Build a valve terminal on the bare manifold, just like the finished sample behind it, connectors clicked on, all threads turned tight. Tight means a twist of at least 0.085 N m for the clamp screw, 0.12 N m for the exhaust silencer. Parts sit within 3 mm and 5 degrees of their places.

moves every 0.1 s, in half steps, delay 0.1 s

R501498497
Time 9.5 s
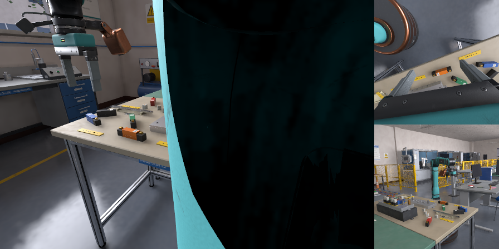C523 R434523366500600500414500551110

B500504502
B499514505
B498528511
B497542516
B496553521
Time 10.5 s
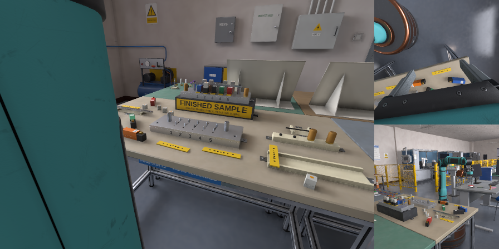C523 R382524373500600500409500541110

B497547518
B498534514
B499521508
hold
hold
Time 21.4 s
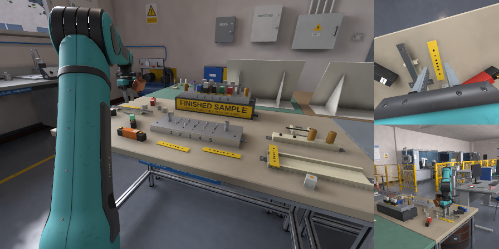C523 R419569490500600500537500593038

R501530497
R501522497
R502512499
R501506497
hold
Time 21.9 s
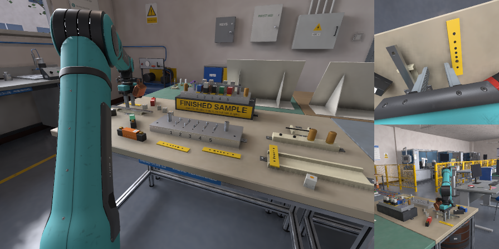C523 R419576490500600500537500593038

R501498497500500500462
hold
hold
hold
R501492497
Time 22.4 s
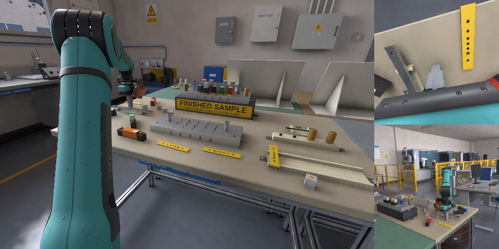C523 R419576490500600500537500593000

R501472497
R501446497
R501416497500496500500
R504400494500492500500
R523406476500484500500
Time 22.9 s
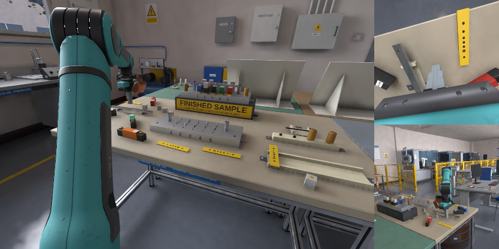C523 R419566490500600500536500593000

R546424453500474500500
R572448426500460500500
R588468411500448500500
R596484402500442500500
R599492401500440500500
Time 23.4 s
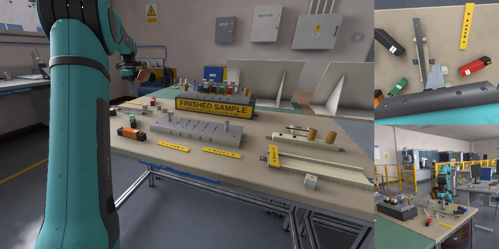C523 R432553477500600500509500600000

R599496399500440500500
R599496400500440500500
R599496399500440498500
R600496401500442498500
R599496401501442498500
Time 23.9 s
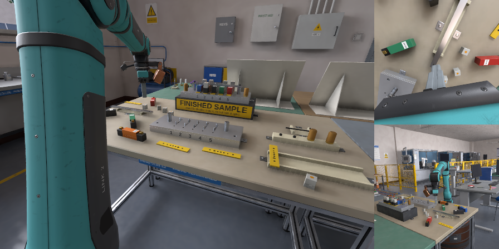C523 R454553456500600500463500593000

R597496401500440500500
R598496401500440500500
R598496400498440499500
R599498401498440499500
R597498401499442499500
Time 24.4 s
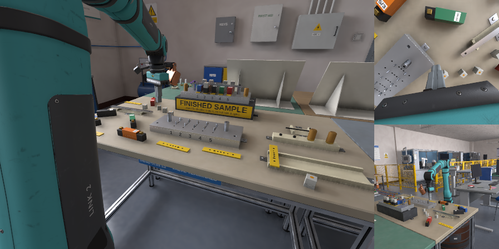C523 R476553434499600500426500567000

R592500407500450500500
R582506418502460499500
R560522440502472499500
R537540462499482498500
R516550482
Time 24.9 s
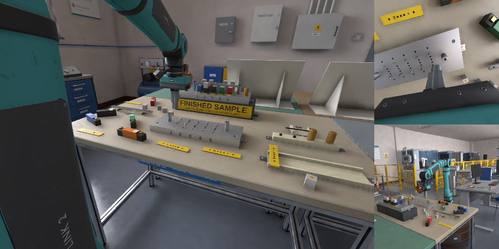C523 R494555416499600501408499539000

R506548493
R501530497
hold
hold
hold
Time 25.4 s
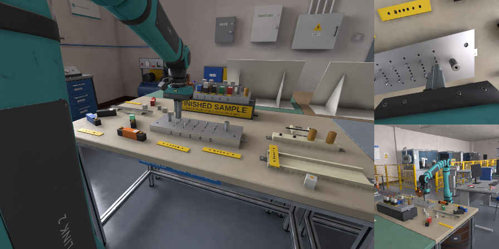C523 R495563415500600500407500537000

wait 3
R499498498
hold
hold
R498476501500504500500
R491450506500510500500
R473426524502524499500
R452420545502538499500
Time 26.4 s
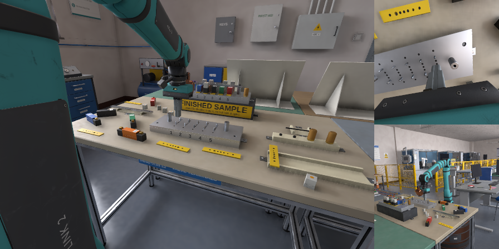C523 R494558415500600500409500540000

R430430568500552500500
R417446582500558500538
R408462590500562500500
R404474594500562500500
R402482594500564500500
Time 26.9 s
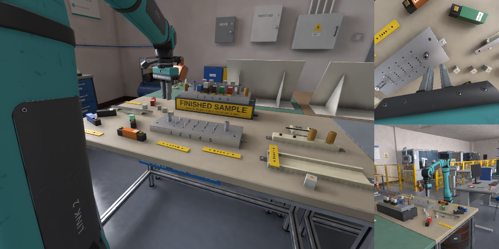C523 R478546432501600500432501574037

R404488594502564501500
R404492592502564501500
R405496592502562501500
R404498595502562501500
R404498594499562502500
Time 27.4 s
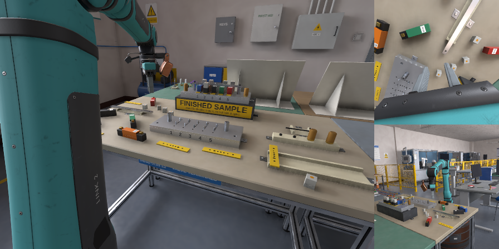C523 R456544453501600500475500597038

R404498593500564502500
R406498593500562502500
R410500590502558500500
R416502582502550500500
R431508566502538502500
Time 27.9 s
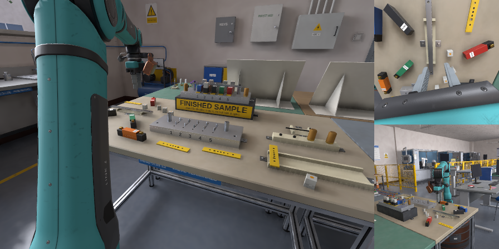C523 R435544475501600499522500597038

R447514549501524502500
R472510528501512502500
hold
hold
hold
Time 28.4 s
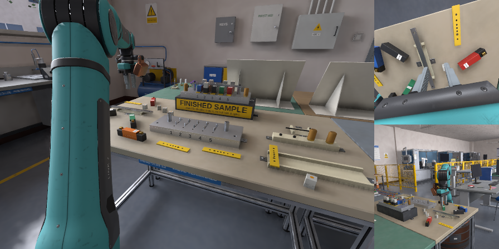C523 R426546484501600499537500593038

R501498497
R498498501
R493498520
R485498543
R474504575500502500500
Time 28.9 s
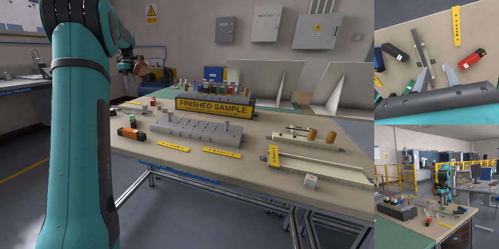C523 R425546485500600500537500593038

R467512597500504500500
R463530607
R466552602503504501500
R473572576503504501500
R482578551
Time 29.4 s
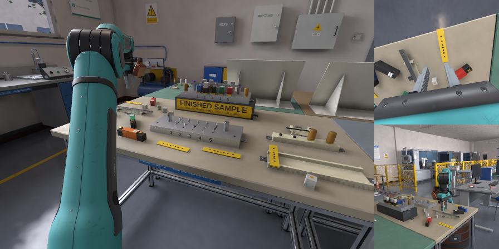C523 R418553507501600500539500592038

R490570524501502502500
R496556511
R498532501
R501512497
R501498497
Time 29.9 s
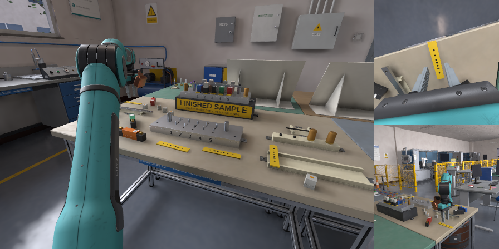C523 R416567512500600500540500592038

hold
hold
R502510499
R502524499
R501536497
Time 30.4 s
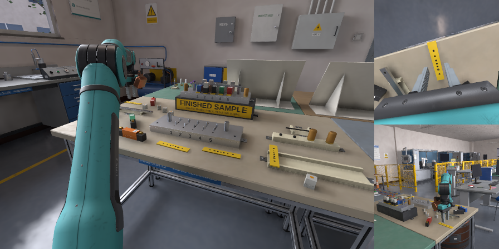C523 R416569512500600500540500592038

R501536497
R501528497
R501522497
R501514497
R501506497
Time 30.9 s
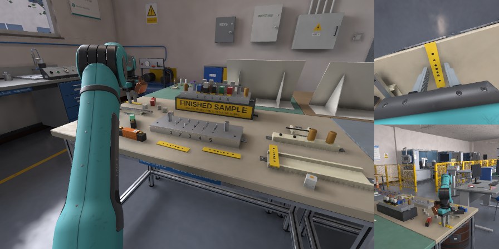C523 R416576512500600500540500592038

hold
R501498497500502500462
R501496497
hold
hold
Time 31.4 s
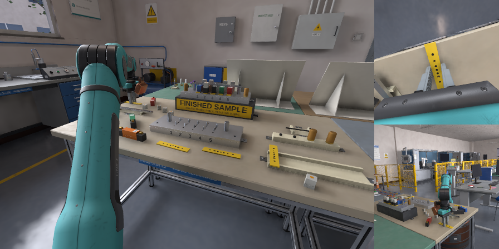C523 R416576512500600500541500591023

R501492497
R501472497
R501444497500498500500
R501412497502496499500
R505396491500490500500
R524404470500482500500
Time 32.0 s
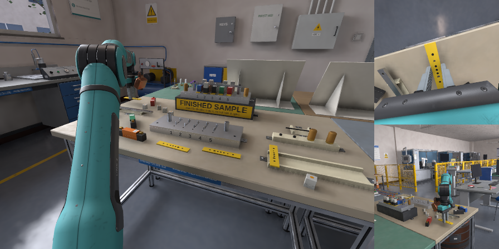C523 R416564512500600500539500592023

R547424441500474500500
R572452413500464500500
R584470396500454500500
R590486389500448500500
R590492387500446500500
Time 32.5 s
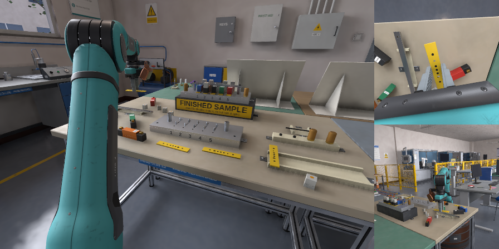C523 R430553494500600500510500599023

R591496388500448498500
R590496388500446498500
R591496388500446498500
R592494386500446500500
R591496386500448500500
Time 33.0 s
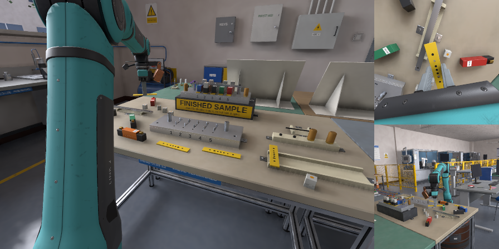C523 R451553469500600500469499595023

R590496386500446500500
R590496388500446500500
R592496388501446498500
R591496387499446497500
R590496385498446499500
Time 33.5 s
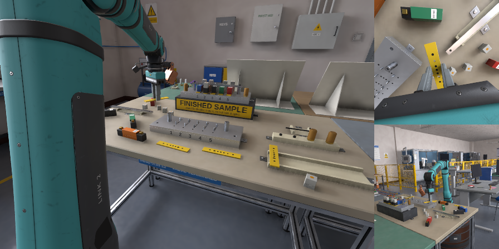C523 R471553445500600501433499574023

R591496385499448499500
R591498389500450500500
R585500395500454500500
R576506406500462500500
R556522429499474498500
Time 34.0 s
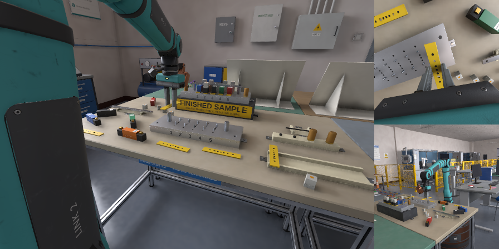C523 R490554421499600501410499544023

R537538453499484498500
R518548477499490498500
R507548491
R501532497
hold
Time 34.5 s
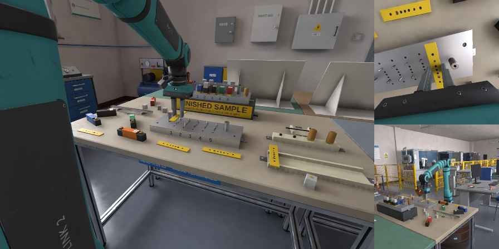C523 R495563415500600500407500537023

hold
hold
R499500498
R499504498
R499508498
R499512498
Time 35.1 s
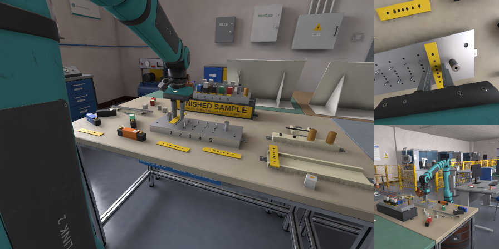C523 R495564415500600500407500537023

R499518498
R499520498
R499516498
R499510498
hold
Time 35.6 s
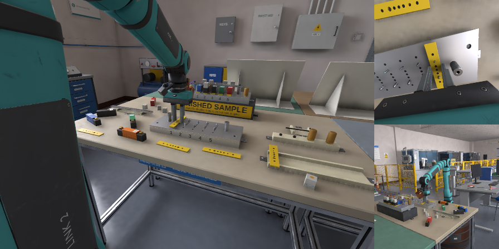C523 R495568415500600500407500537023

hold
hold
R501498497500500500510
R501498497500500500507
hold
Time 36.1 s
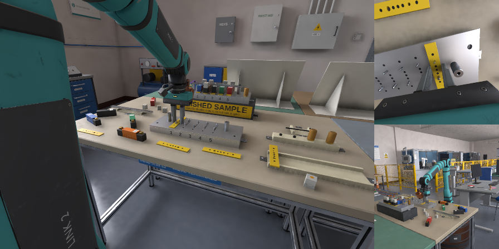C523 R495569415500600500407500537030

R499498498
R499486498
R499464498
R497438497500504500500
R490420497500508500500
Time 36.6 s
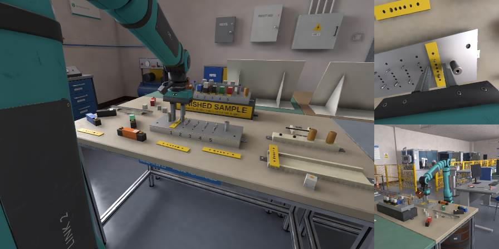C523 R495564415500600500407500537030

R468422496500518500500
R433440491500532500500
R398462487500546500500
R376480483500558500500
R369492482500564500509
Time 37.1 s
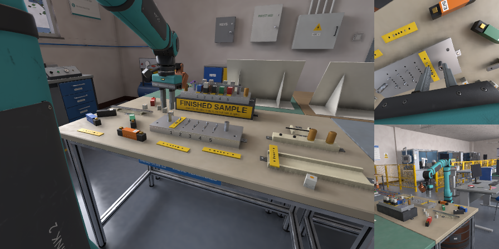C523 R479552413500600500420500560030

R367498483500566500500
R366498482501566501500
R365498481502566501500
R366498481500568503500
R366500482499568502500
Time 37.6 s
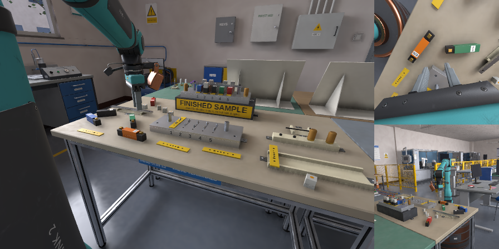C523 R449552409501600500460500592039

R366502483499568502500
R365506483499566502500
R369512482500566502500
R371520482500566502500
R382534485500560502500
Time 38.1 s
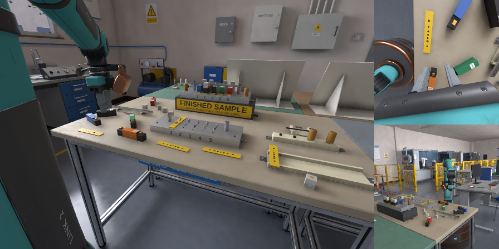C523 R420554406501600500511500599039

R400550487500548502500
R430558490500534502500
R463556494501520502500
R488542496501510502500
R499524498
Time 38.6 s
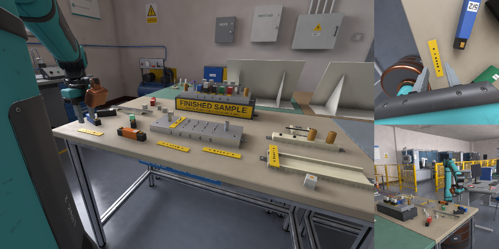C523 R405565404501600500536500593039

hold
hold
hold
R499512498
R501526497498500501500
R501538497
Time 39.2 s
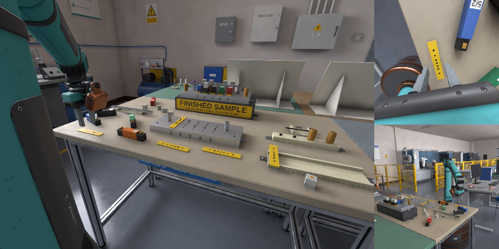C523 R405568404500600500536500593039

R502536499
R500530500
R501522497
R501514497
R501508497
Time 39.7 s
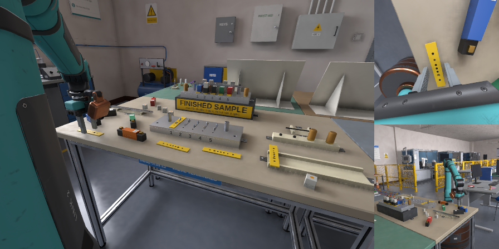C523 R405575404500600499536501593039

hold
R501500497500500500461
R501496497
hold
hold
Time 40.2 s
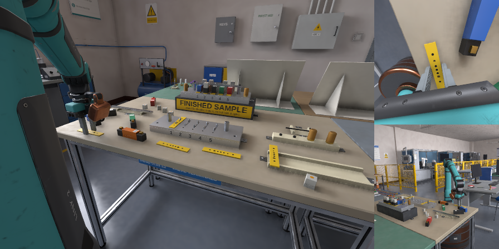C523 R405576404500600499536501593023

R499494498
R499472498
R501444497
R504414499502496499500
R510402498500492500500
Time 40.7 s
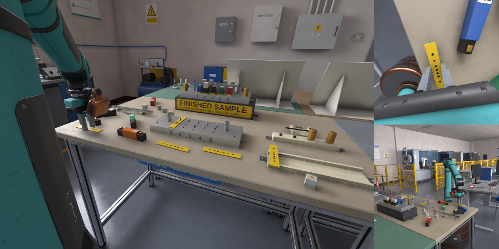C523 R405568404500600499536501593023

R539412502500480500500
R574438505500470500500
R612466507500454500500
R633484507500444500500
R644494508500434500500
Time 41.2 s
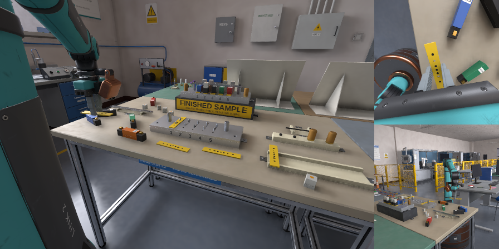C523 R422556405499600499510501599023

R648498509502432500500
R648498508502432498500
R648498508502432498500
R648500507501432496500
R649498509501432498500
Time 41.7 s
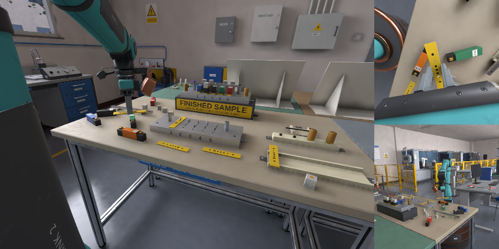C523 R454556408499600499459500591023

R650498508501432498500
R650500509501432498500
R647502509501432498500
R643506509501434499500
R633514508500442497500
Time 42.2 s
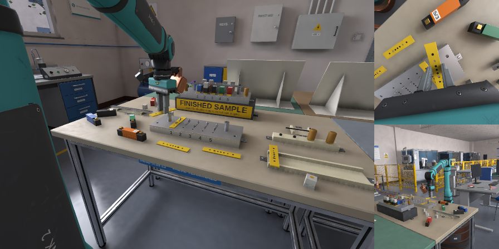C523 R487556410499600499419499558023

R615526506500452497500
R581536503501468497500
R548540503501480497500
R520528500
hold
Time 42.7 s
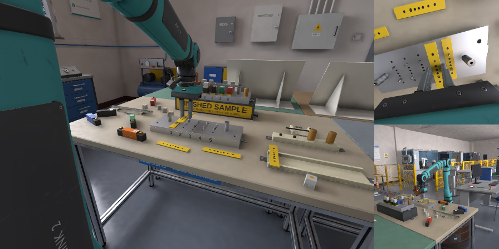C523 R504563411500600500407500537023

hold
hold
R499502498501500502500
R499506498
R499512498
R499514498
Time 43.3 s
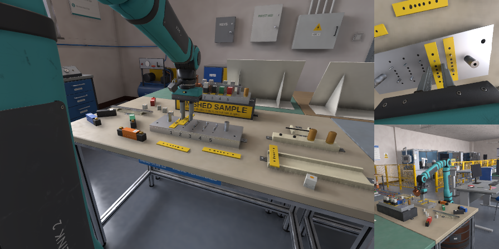C523 R504564411500600500407500537023

R499518498
R499520498
R499516498
R499510498
hold
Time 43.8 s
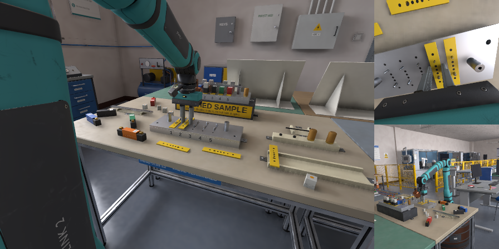C523 R504569411500600500407500537023

hold
R501500497500498500510
R501500497500498500507
hold
hold
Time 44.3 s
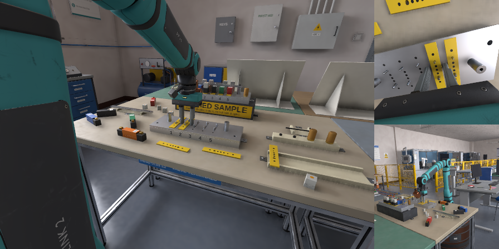C523 R504569411500600500407500536029

R499496498
R499476498
R499454498500502500500
R498434494500504500500
R495432487500510500500
R489448468500532500500
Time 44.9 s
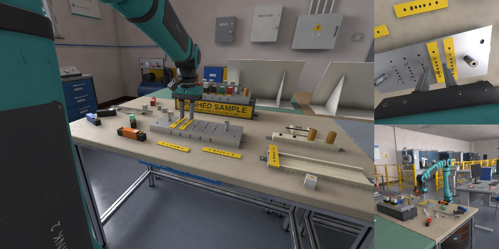C523 R504560410500600500408500538030

R483468449500558500500
R479486437500576500500
R478494436500582500509
R477498439500584500500
R478500439500586500500
